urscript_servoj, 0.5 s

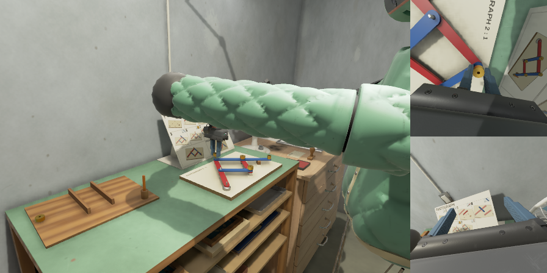R joints -28 56 47 127 49 -34 -146, 623 -668 1183, 100 -3 -7, -5 -97 -23, 110. L joints 95 -8 -104 81 -83 76 154, 663 -362 950, 0 0 -100, 92 -40 0, 24. Torso joints 691. Camera 308 676 1345, 35 -89 -28, -93 -37 0
servoj([-0.4869, 0.9817, 0.8148, 2.2135, 0.8486, -0.5935, -2.5441]) # right
rq_move(0) # right
servoj([1.6557, -0.1429, -1.8120, 1.4118, -1.4487, 1.3295, 2.6887]) # left
rq_move(199) # left
set_torso([0.691])

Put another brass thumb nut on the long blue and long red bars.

servoj([1.6476, -0.1434, -1.8196, 1.4105, -1.4559, 1.3219, 2.6891]) # left
rq_move(255) # left
